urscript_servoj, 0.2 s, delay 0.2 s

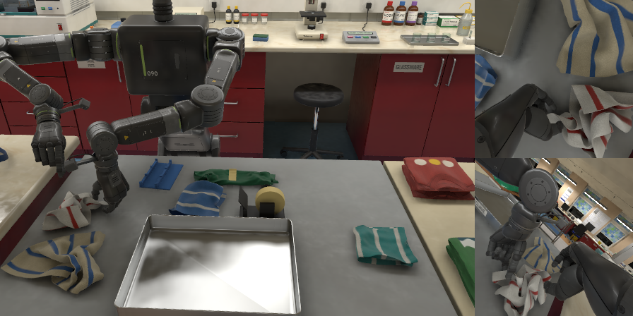R joints 98 68 -111 123 28 -37 69, 496 -216 937, 33 13 -94, 88 33 35, 19, tips 15 23 124, 15 70 125, 6 43 74, -10 40 66, -22 39 60. L joints 76 -5 -84 56 74 -86 119, 492 -129 827, -34 -54 -77, -41 -65 64, 15, tips 15 -26 124, 15 -68 125, 6 -43 75, -10 -40 66, -21 -39 60. Torso joints 278. Base. Camera 1402 302 1520, -86 -4 -51, -4 100 0
servoj([1.7168, 1.1823, -1.9405, 2.1537, 0.4889, -0.6401, 1.2100]) # right
rq_move(205) # right
set_thumb([0.015, 0.023, 0.124]) # right
set_index([0.015, 0.070, 0.125]) # right
set_middle([0.006, 0.043, 0.074]) # right
set_ring([-0.010, 0.040, 0.066]) # right
set_little([-0.022, 0.039, 0.060]) # right
servoj([1.3324, -0.0930, -1.4597, 0.9742, 1.2963, -1.4928, 2.0722]) # left
rq_move(216) # left
set_thumb([0.015, -0.026, 0.124]) # left
set_index([0.015, -0.068, 0.125]) # left
set_middle([0.006, -0.043, 0.075]) # left
set_ring([-0.010, -0.040, 0.066]) # left
set_little([-0.021, -0.039, 0.060]) # left
set_torso([0.278])
set_base([0.000, 0.000, 0.0000])

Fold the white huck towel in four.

servoj([1.6090, 1.1363, -1.9123, 2.0653, 0.3582, -0.5203, 1.2515]) # right
rq_move(214) # right
set_middle([0.006, 0.043, 0.075]) # right
set_ring([-0.010, 0.041, 0.066]) # right
set_little([-0.021, 0.039, 0.060]) # right
servoj([1.3268, -0.1279, -1.4599, 0.9700, 1.2866, -1.4961, 2.1026]) # left
set_ring([-0.010, -0.040, 0.065]) # left
set_base([0.000, 0.000, -0.0001])
